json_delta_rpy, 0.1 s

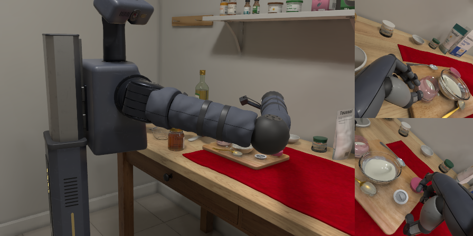R 568 -129 843, -5 17 -98, 83 55 5, 34, tips 16 13 110, 15 80 110, 6 44 74, -10 40 66, -22 39 60. L 529 153 824, 19 -88 -43, -98 -22 0, 8, tips 15 -26 124, 20 -49 123, 4 -50 121, -10 -40 66, -21 -39 60. Base. Camera -241 -1083 1230, 42 88 -23, 90 -43 2

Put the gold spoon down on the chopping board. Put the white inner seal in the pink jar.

{"right": {"position": {"x": 2.8, "y": 4.1, "z": 1.4}, "rotation": {"roll": -1.6, "pitch": -0.8, "yaw": 0.6}}}
